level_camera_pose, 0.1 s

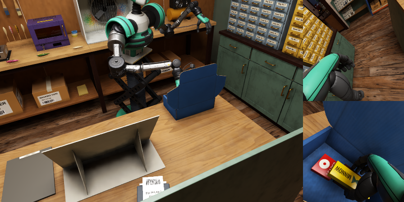R 155 739 1011, -2 100 -3, 40 -2 -92, 55, tips 15 12 124, 21 83 125, 4 81 125, -13 82 122, -27 94 107. L 381 583 1742, 0 100 0, -76 0 65, 68, tips 15 -5 124, 21 -88 126, 4 -88 125, -13 -89 122, -26 -87 110. Base. Camera 1584, -4 58 81, 100 6 0
R539685503498600497540498408055t500500500i500500500m500500500r500500500l500500500 L595646686500600500424500565068t500500500i500500500m500500500r500500500l500500500 B500500500

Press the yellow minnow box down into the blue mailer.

R539678503498600497540498408055i500499500m500499500l500496502 Ll499496499
